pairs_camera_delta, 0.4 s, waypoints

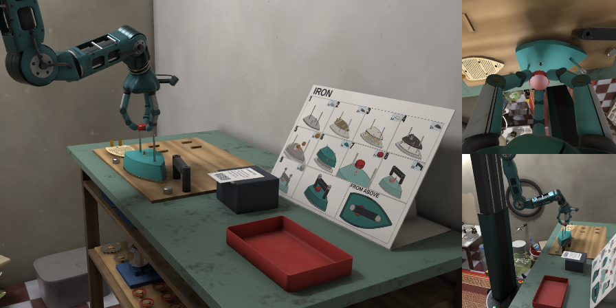R -244 -81 1419, -1 96 27, -18 26 -95, 29, tips 0 -22 152, 20 12 152, -20 11 151. Base. Camera 440, 1 -96 -26

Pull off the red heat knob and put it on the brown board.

position x=-10 y=-29 z=+69 rotation rx=-0.3 ry=-9.0 rz=-2.4 grip=-15 thumb thumb_x=+0 thumb_y=+21 thumb_z=-10 index index_x=-24 index_y=-15 index_z=-14 middle middle_x=+23 middle_y=-14 middle_z=-13 | base forward=+0 left=+0 turn_left=+0.0
